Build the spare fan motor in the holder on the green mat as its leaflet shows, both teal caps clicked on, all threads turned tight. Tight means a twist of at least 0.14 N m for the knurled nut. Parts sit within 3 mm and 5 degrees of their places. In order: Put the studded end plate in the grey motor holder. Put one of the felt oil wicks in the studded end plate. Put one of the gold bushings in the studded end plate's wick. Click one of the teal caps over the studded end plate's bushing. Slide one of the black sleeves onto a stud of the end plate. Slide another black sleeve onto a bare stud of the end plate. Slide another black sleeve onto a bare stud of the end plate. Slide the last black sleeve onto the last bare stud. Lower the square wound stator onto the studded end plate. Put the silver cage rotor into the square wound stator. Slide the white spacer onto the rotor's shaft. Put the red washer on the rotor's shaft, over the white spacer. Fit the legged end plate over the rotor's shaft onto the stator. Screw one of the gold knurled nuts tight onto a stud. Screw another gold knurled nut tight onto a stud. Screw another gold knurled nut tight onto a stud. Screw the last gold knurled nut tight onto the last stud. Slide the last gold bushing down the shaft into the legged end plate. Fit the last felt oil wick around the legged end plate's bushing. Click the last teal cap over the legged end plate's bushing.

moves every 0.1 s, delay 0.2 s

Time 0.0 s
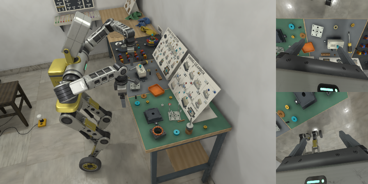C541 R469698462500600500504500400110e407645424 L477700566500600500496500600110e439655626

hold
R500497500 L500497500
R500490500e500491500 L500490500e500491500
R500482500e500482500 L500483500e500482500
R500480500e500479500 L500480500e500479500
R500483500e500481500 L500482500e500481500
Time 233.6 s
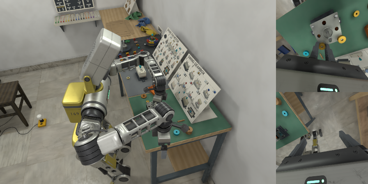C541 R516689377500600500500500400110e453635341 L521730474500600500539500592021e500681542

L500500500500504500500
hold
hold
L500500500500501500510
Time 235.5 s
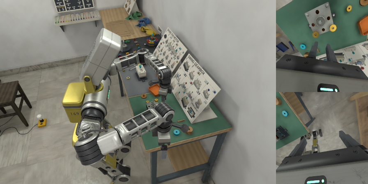C541 R516689377500600500500500400110e454635341 L531721480500600500529500596028e499676544

L488517528500471499500
L476517528500471500500
L467517528500471500500
L460517528501471500500
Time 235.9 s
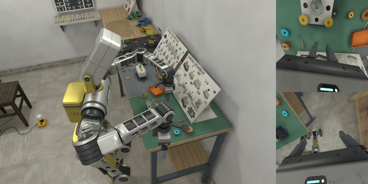C541 R516689377500600500500500400110e454635341 L534729492500600500485500599028e494679552

L457517528500471500500
L458517528500472501500
L463516525500475501500
L469515521500479501500
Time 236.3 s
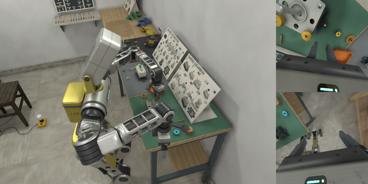C541 R516689377500600500500500400110e454635341 L517737504501600500444501583028e481683567

L482513512500487501500
L494511504
hold
L500502500
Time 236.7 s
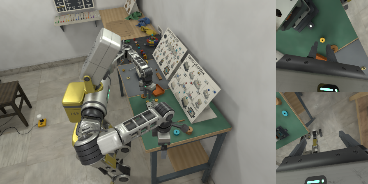C541 R516689377500600500500500400110e454635341 L504743512500600500421500562028e468685575

hold
hold
hold
L501509501500500499506
L501519501
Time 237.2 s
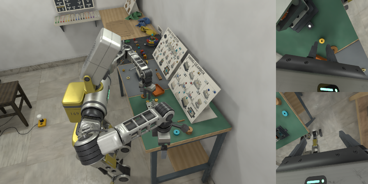C541 R516689377500600500500500400110e454635341 L503745512500600500421500562028e468685575

L501523501
L501521500
L500516500
L500510500e502500499
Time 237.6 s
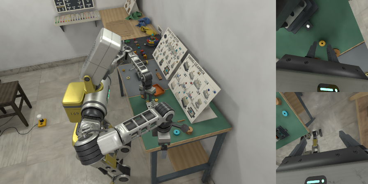C541 R516689377500600500500500400110e454635341 L504753513500600500421500562034e468688575

L500504500
hold
hold
hold
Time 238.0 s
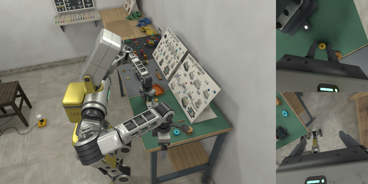C541 R516689377500600500500500400110e453635341 L504757513500600500421500562034e468689574

L500501500501500500466
hold
L500500500500500500500
hold
hold
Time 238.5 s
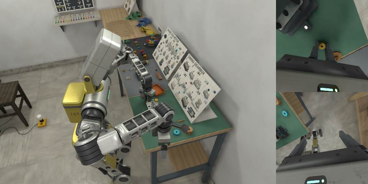C541 R516689377500600500500500400110e453635341 L504757513500600501421500562021e469689574

hold
L497496499500494500500
L493492498500486500500
L490488497500479500500
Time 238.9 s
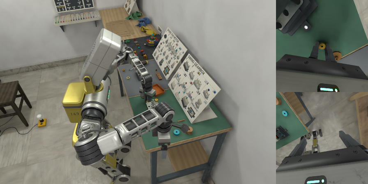C541 R516689377500600500500500400110e453635341 L504757513500600500421500561021e468689574

L488484495500473500500
L488482494500470500500
L490482494500469500500
L491482493500469500500
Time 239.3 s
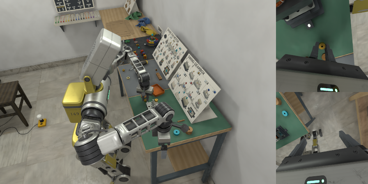C541 R516689377500600500500500400110e453635341 L499751511501600500404500530021e467688575

L492483491500469500500
L494483490500469500500
L496482490500469500500e510492495
L498482490499469500500
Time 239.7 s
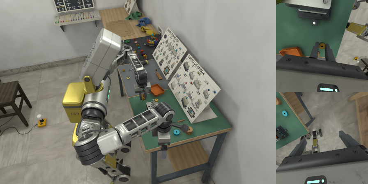C541 R516689377500600500500500400110e453635341 L495743507501600501402501482021e468686575

L499483489499469500500
L501483488500469500500
L503482488500469501500
L504482487500469501500
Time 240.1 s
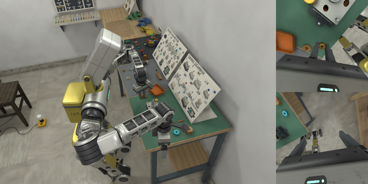C541 R516689377500600500500500400110e453635341 L495735503501600500421501439021e473684572

L505482486500469500500
L506482485500469500500
Re500500500 L507482485500469500500e516488486
L507483485500469500500e514487487
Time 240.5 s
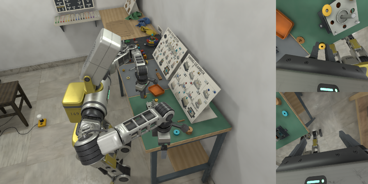C541 R516689377500600500500500400110e453635341 L497727497500600500457500410021e480681567

L507483485500469500500
L508483485500469500500
L507485485500470500500
L506494487500474499500
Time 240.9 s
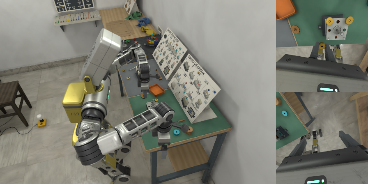C541 R516689377500600500500500400110e453636341 L500719490500600500504500400021e487676561

L505504490500480499500
L503510495500489500500
L501511499
L500507500
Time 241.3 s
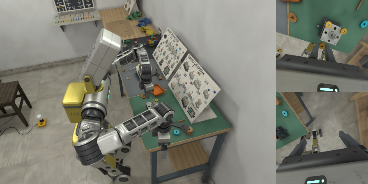C541 R516689377500600500500500400110e453635341 L503718485500600500538500407021e491673556

hold
hold
hold
L500500500500499500500
hold
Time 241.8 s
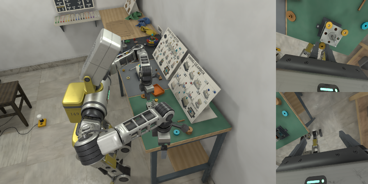C541 R516689377500600500500500400110e453635341 L503720485500600500539500408021e492675556

hold
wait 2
L500507500
L499513500499500501500
L499513501
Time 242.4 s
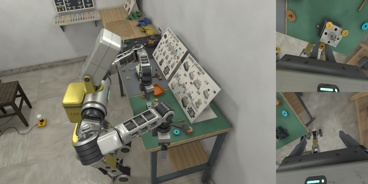C541 R516689377500600500500500400110e453635341 L503720485500600500540500408021e492675556

L500510501
L500508500
L500507500
L500507500
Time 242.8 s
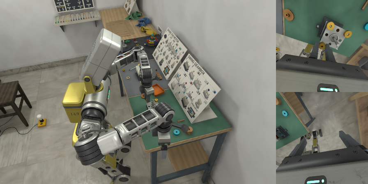C541 R516689377500600500500500400110e453635341 L503725485500600499540500408021e491678556

L500507500
L500505500
hold
hold
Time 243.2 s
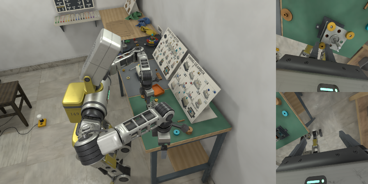C541 R516689377500600500500500400110e453635341 L503729485499600499540500408021e491680556

L500501500500517500500
L500501500500535500500
L500501500500546500500e501498499
L501501500500552500500
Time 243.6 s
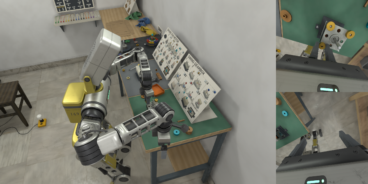C541 R516689377500600500500500400110e453635341 L503729485500600500530500405021e491680556

L501501500500554500500
L501501500500553500500
L501501500500554500500
L501501500500554500500
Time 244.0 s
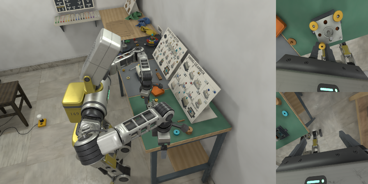C541 R516689377500600500500500400110e453635341 L503729485499600500457500410021e491680556

L501501499500554500500e501499499
L500501499499554500500
L500501499499554500500
L500501499500554500500
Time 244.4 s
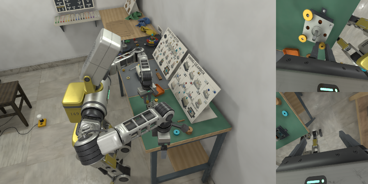C541 R516689377500600500500500400110e453635341 L503729485500600501405500470021e492680556

L500501499500554500500
L500501499499554500500
L500501499499554500500e499499501
L499501499500553500500
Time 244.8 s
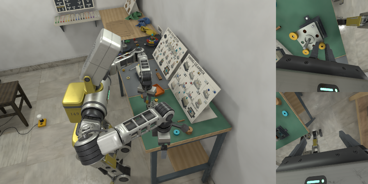C541 R516689377500600500500500400110e453635341 L503729485500600501413500549021e492681556

L499501499500553500500
L499501499500554500500
L499501499500554500500
L499501499500554501500
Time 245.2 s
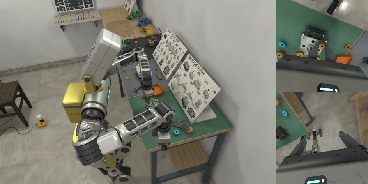C541 R516689377500600500500500400110e453635341 L503729485501600500476500597021e491681556

L499501500500554501500e499499502
Re501501499 L499501500500553500500
L499501500500548500500
L499501500500540501500
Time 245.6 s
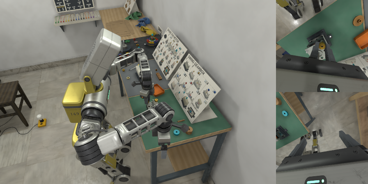C541 R516689377500600500500500400110e454635341 L503729485501600499555500584021e491682556

L499501500500524500500
hold
L499501500500501501500
hold
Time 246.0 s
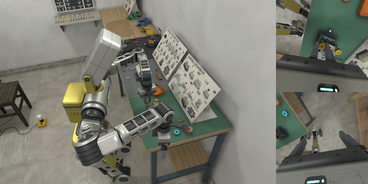C541 R516689377500600500500500400110e454636341 L503729485501600499592500540021e491682556

hold
L499501500500500500510
L499501500500500500508
L499501500500499501500
hold
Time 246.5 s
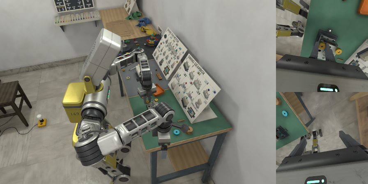C541 R516689377500600500500500400110e454636341 L503729485501600499592500539022e491682556

L500500500500497500500
L500500500500483500500
L500500500500466500500e500496500
L501500500500454500500
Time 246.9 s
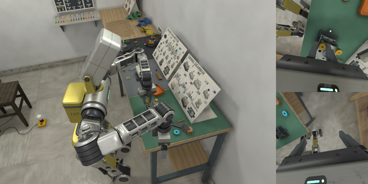C541 R516689377500600500500500400110e454636341 L503729485500600499591500541029e491683556

L500500501500448500500
L500500501500445501500
L500500500500445501500
L500500499500445501500
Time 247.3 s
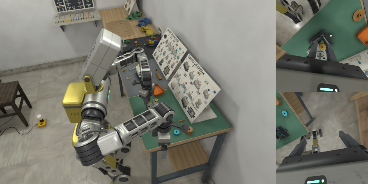C541 R516689377500600500500500400110e454636341 L503729485500600499548500587029e491682556

L500500500500445500500e500496499
L500500500500445500500
L500500500500445500500
L500500500500445501500
